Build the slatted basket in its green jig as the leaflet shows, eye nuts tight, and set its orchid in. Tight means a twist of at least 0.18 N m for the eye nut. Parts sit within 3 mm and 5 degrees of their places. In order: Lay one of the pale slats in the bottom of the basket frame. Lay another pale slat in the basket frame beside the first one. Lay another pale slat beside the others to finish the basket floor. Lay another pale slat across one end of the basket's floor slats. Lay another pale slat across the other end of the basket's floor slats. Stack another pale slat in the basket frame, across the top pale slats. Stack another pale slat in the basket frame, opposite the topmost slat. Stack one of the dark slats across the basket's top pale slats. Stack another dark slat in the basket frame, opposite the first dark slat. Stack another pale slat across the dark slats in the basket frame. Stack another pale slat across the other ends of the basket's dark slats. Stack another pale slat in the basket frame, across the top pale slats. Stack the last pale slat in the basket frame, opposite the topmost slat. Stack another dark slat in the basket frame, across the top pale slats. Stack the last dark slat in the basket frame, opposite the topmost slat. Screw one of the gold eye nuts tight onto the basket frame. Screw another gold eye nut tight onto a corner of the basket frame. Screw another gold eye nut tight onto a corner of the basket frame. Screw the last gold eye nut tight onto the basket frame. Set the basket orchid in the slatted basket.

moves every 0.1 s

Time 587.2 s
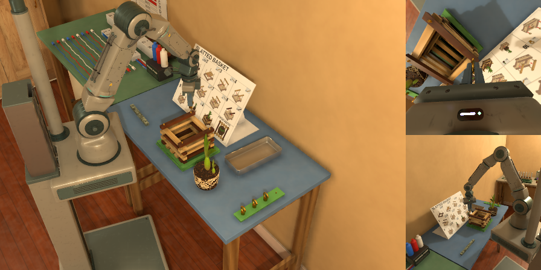C542 R485782618500600500510500600005e445661570

R500508500
R500503500
hold
hold
hold
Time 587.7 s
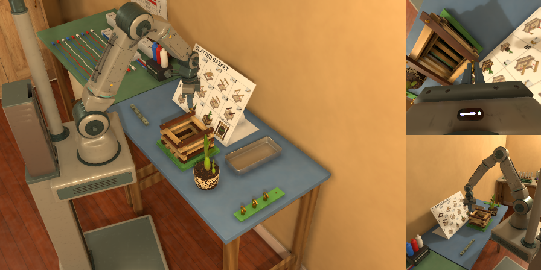C542 R485784618500600500510500600005e447662571

R500501500
R500503499500499501500
R500505499
R501506499
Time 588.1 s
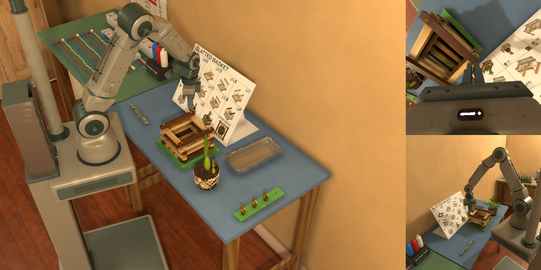C542 R485785618499600500509500600005e448662571

R500505500
R500505500
R500504500
R500504500
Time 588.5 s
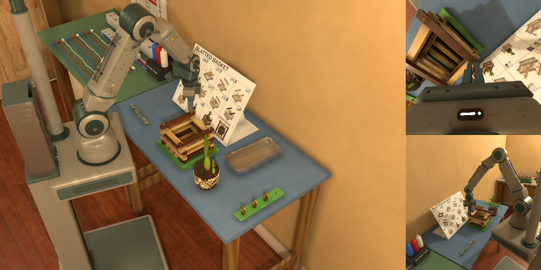C542 R485787618499600500509500600005e449663572

hold
hold
hold
R500501500500516500500
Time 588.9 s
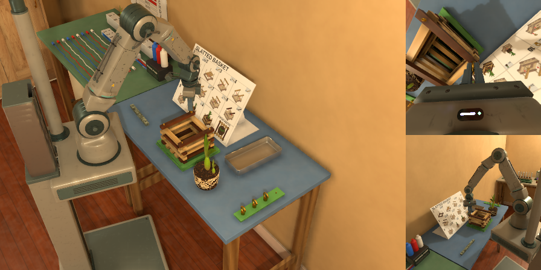C542 R485787618499600500510500599005e449663572

R500502500500533500500
R500502500500548500500e490499515
R500502500500556500500
R500502499500560500500
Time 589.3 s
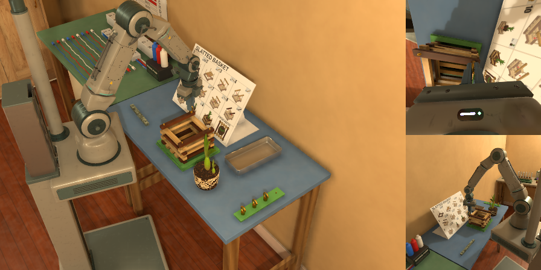C542 R485787618500600500571500571005e445663577

R500502499500561501500
R500502499500562501500
R500502499500563501500
R500502499500562500500
